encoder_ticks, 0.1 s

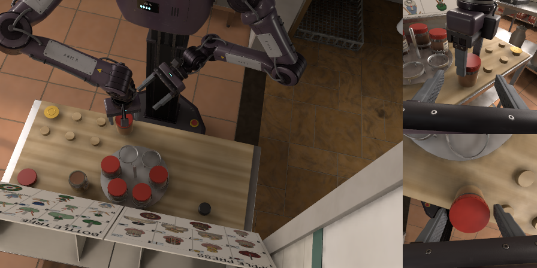R joints 82 25 -113 114 -68 -17 152, 330 -71 966, 0 0 -100, 41 -91 0, 73. L joints 20 46 -119 123 65 -13 -165, 251 -3 1011, 71 -61 -34, -65 -76 0, 79. Torso joints 901. Base. Camera 948 139 2227, -44 4 -90, -16 98 13
2977,2338,764,3341,1270,1850,3777,73,2281,2567,694,3448,2790,1905,171,79,901,0,0,2048

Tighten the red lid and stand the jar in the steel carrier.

2970,2335,761,3334,1277,1843,3771,73,2281,2567,694,3448,2790,1906,171,79,901,0,0,2048
